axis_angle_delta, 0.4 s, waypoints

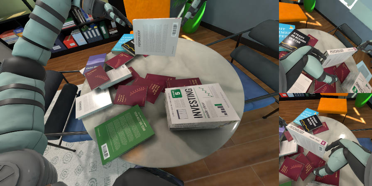R 650 42 997, -52 47 -71, 84 12 -53, 42, tips 13 3 104, 13 78 105, 5 37 63. L 641 241 995, -32 -85 -41, -84 6 53, 39, tips 13 -3 104, 13 -71 105, 5 -37 62. Base. Head 23 34. Camera 286 27 1136, 48 32 -82, 35 -92 -16

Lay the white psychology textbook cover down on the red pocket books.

right position: -0.3 0.6 0.2; rotation: 0.73 0.05 0.68 2.1; gripper: 3.0; thumb: 0.0 0.0 0.0; index: 0.8 -0.3 0.1; middle: 0.0 0.0 0.0
left position: -0.2 -0.8 0.0; rotation: -0.63 -0.20 -0.75 1.8; gripper: 3.7; thumb: 0.1 0.0 0.0; index: 0.6 0.1 0.1; middle: 0.0 0.1 0.1
base: 0.0 0.0 -0.1
